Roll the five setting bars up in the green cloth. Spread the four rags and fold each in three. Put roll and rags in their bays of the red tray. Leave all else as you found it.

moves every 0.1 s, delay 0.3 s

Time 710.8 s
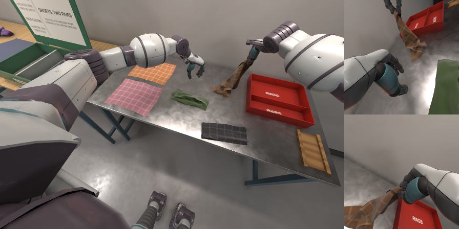C557 R615611414507599516536483592000t522554651i529571655m506567653e638563270 L539643422502600501407502464045t522474653i530410655m506409655e419577352 E524557

R500524516504499498500e490511508
R500528517504498498500e489513508 Le500497501
R500530518505498499500e487516509
R500532518505498499500e485518509
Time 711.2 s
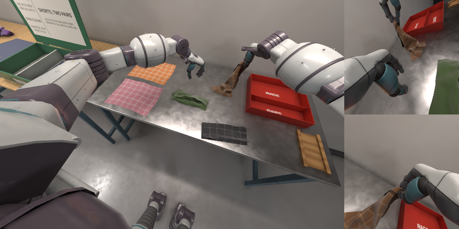C557 R616620422508598520534479592000t522554651i529571655m506567653e634568274 L539643422502600501407502464045t522474653i530410655m506409655e419577352 E524557

R499534517505499499500e483519509
R499533516505499498500e482518510
R499531515504499498500
R499528513504499498500
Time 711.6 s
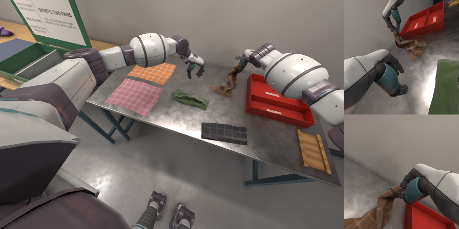C557 R616633429509596525531473591000t522554651i529571655m506567653e628573278 L539643421502600501407502464045t522474653i530410655m506409655e419576352 E524557

R498523511503499499500
R499517508503499499500
R500510505
R500506502t502517493i500484494m500495498
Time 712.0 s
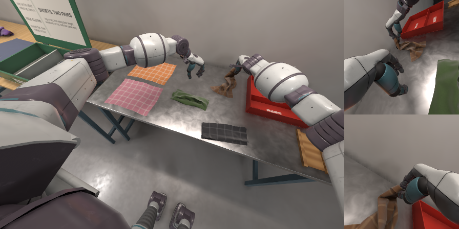C557 R616644435510595530530468590000t522554651i529571655m506567653e620580282 L539643422502600501407502464045t522474653i530410655m506409655e419576352 E524557

Rt501502499i500494498m500501500
Rt500491502i500501500m500505501
Rt499489502i500502500m500505501
Rt500489502i500503500m500505501
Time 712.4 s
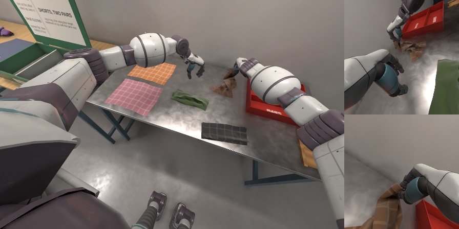C557 R616649438511594532529466590000t522553651i529570655m506567653e616583284 L539643422502600501407502464045t522474653i530410655m506409655e419576352 E524557

Rt500494501m500502500
Rt500495500i500505500m500504500
Rm500504500
hold
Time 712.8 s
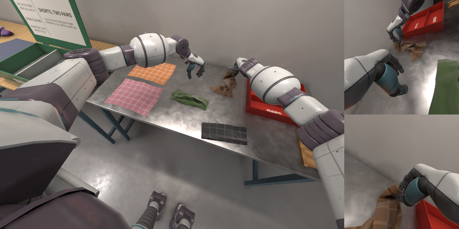C557 R616649438511594532529466589010t521542653i530572655m506573654e616583284 L539643422502600501407502464045t522474653i530410655m506409655e419576352 E524557

hold
hold
R500500499t500498500i500502500m500502500
Rt500495500i500505500m500505500
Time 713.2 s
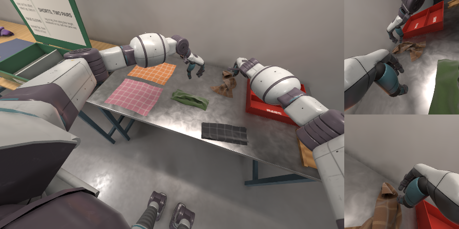C557 R616649438511594532529466589018t521539653i530577655m506577654e616583284 L539643422502600501407502464045t522474653i530410655m506409655e419576352 E524557

hold
R499499500
hold
Rt500496500i500504500m500504500
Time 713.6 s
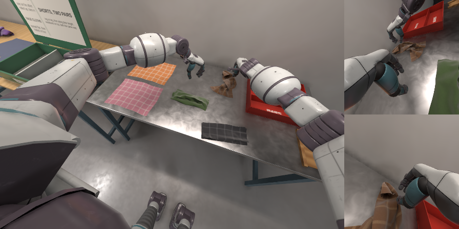C557 R616649437511594532529466589021t521537653i530579655m506579654e617583284 L539643422502600501407502464045t522474653i530410655m506409655e419576352 E524557

Rt500495500i500505500m500505500
Rm500504500
hold
hold
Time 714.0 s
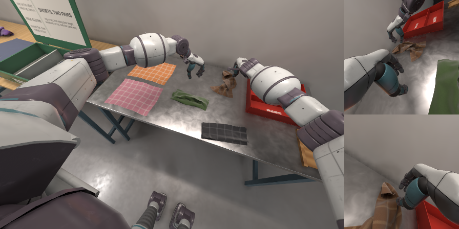C557 R616649437511594532529466589029t521534653i530582655m506583654e617583284 L539643422502600501407502464045t522474653i530410655m506409655e419576352 E524557

Rt500498500i500502500m500501500
Rt500495500i500505500m500505500
Ri500504500
Rm500503500
R500499499
R501493498499500501500 L501500500
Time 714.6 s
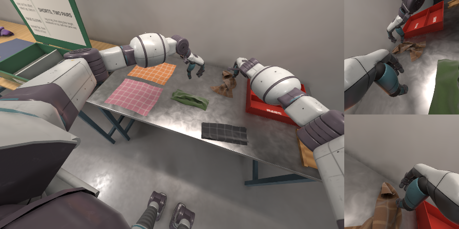C557 R615649437511594532529466589040t521528653i530588655m506588654e617583284 L539643422502600501407502464045t522474653i530410655m506409655e419576352 E524557

R503487497497499501500 L502500499
R505479496496499501500 L504500499
R506477494495499501500e512479499 L506500499
R507475494495499502500 L508500499500499500500
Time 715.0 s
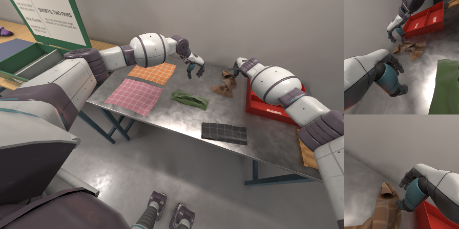C557 R616648437510594532529466590046t521525653i530591655m506591655e618583283 L539643421502600501407502464045t522474653i530410655m506409655e419576352 E524557

R507476494494498502500 L510500498
R506481493494498502500 L511501498
R506486492495499502500t501499500i500501500m500501500 L512500498500499500500
R504493489495498502500 L513499499
